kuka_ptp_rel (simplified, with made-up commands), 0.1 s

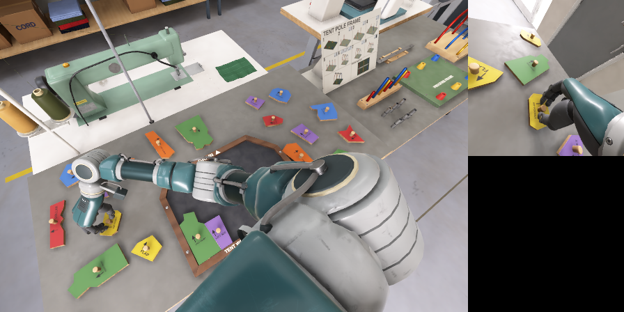R joints 38 1 -45 64 60 -78 -69, 495 135 28, -1 0 -100, -26 97 0, 19, tips 15 30 124, 24 64 125, 7 64 125, -10 40 66, -21 39 59. Torso joints 812. Base. Head -44 59. Camera 102 -48 697, 36 -36 -86, -70 -72 0

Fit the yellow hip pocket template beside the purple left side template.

PTP_REL {A1 -0.04, A2 0.00, A3 -0.01, A4 -0.08, A5 0.00, A6 0.08, A7 -0.09}
GRIP(11.5)
SET_index({index_x 0.0, index_y -0.9, index_z 0.0})
SET_middle({middle_x 0.0, middle_y -1.0, middle_z 0.0})
